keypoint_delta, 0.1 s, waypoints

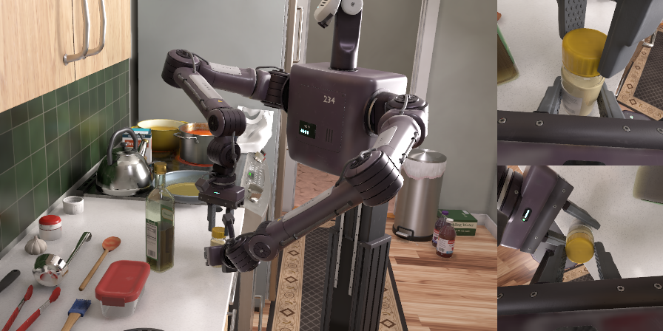R -45 596 1352, -1 100 0, -88 -1 47, 38. L -50 673 1358, -34 43 84, 93 1 37, 42. Camera 718, 2 30 95, 100 -5 0

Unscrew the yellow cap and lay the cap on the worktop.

R500500501472500518535502478 L497500499497498499514500508
